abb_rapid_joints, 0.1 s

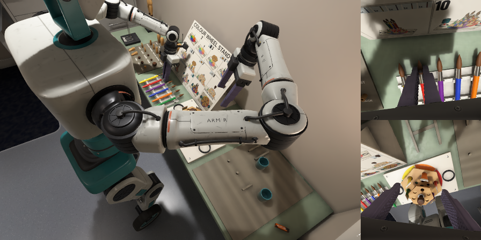R joints 97 44 -91 91 -70 95 88, 453 -195 237, -20 17 -97, -64 -77 0, 90. L joints 80 33 -106 79 94 -78 -143, 465 212 22, -21 3 -98, -14 -99 0, 10. Torso joints 374. Base. Camera -13 -482 787, 38 44 -82, 77 -63 2
T_ROB_R: MoveAbsJ [96.5,44.2,-90.6,90.8,-70.0,94.5,87.8], vmax, fine, tool0;
T_ROB_R: g_MoveTo 90.2;
T_ROB_L: MoveAbsJ [80.5,33.2,-105.6,78.6,93.7,-77.8,-143.0], vmax, fine, tool0;
T_ROB_L: g_MoveTo 10.3;
Set_torso [373.8];
Set_base [0.0,0.0,0.0];

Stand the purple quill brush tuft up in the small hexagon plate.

T_ROB_L: MoveAbsJ [80.9,33.5,-105.4,79.1,93.9,-78.3,-142.8], vmax, fine, tool0;
T_ROB_L: g_MoveTo 0.0;
